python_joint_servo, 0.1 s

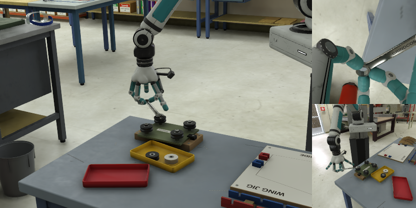R joints 19 54 89 0 37 -24, 615 -186 60, 0 0 -100, 100 10 0, 15, tips 0 -15 131, 111 -36 131, 8 12 131, -10 13 131, -109 -36 132. Torso joints 767. Base. Camera 965 1485 690, -21 -91 -35, -97 24 -4
arm.servo_j([0.324, 0.937, 1.556, -0.003, 0.645, -0.417])
arm.gripper.move(0.015)
arm.move_thumb(0.000, -0.015, 0.131)
arm.move_index(0.111, -0.036, 0.131)
arm.move_middle(0.008, 0.012, 0.131)
arm.move_ring(-0.010, 0.013, 0.131)
arm.move_little(-0.109, -0.036, 0.132)
torso.move(0.767)
base.move(0.000, 0.000, 0.000)

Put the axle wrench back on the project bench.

arm.servo_j([0.328, 0.927, 1.576, -0.003, 0.636, -0.377])
arm.gripper.move(0.000)
arm.move_thumb(0.000, -0.002, 0.120)
arm.move_index(0.112, -0.036, 0.131)
arm.move_middle(0.002, 0.004, 0.124)
arm.move_ring(-0.003, 0.004, 0.124)
arm.move_little(-0.111, -0.036, 0.131)
